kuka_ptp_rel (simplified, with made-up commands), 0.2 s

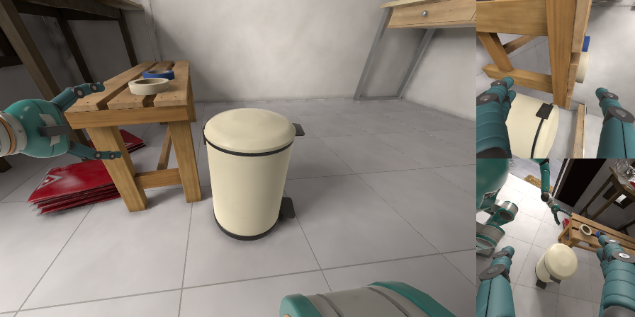R joints 49 80 50 115 135 -95 33, 442 -276 738, 12 82 -55, 90 14 41, 126, tips 0 -75 146, 12 74 147, -12 74 147. L joints 65 84 -60 130 -38 -47 -70, 597 202 407, 89 -35 -30, 30 -7 95, 126, tips 0 73 146, 12 -72 147, -12 -72 147. Torso joints 18. Camera 187 -16 560, 81 -15 -56, -19 -98 0

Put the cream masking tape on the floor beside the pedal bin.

L: PTP_REL {A1 -0.75, A2 5.13, A3 1.89, A4 -0.78, A5 -4.67, A6 11.42, A7 5.89}
